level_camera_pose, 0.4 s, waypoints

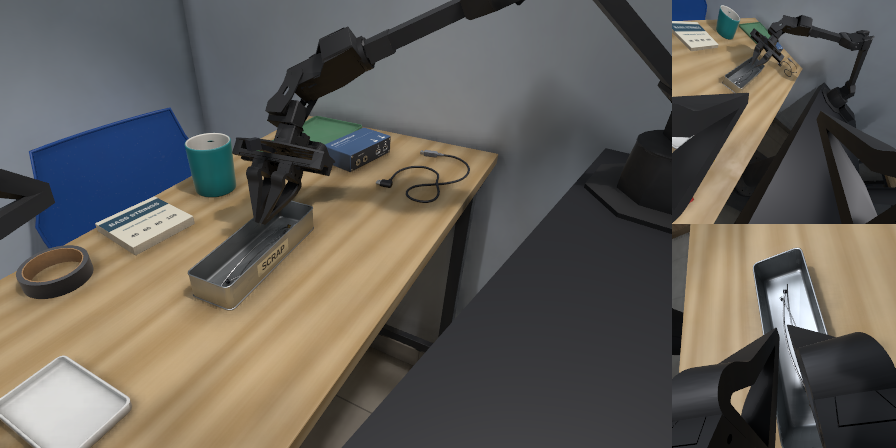R -108 345 552, -28 74 -61, -89 4 46, 9. L -175 121 193, 39 36 85, 88 -41 -23, 66. Camera 415, -1 55 84, 100 1 0
R473586388472574439411504546009 L456530298539536585588459477066

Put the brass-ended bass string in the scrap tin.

R484568388469568433411504546066
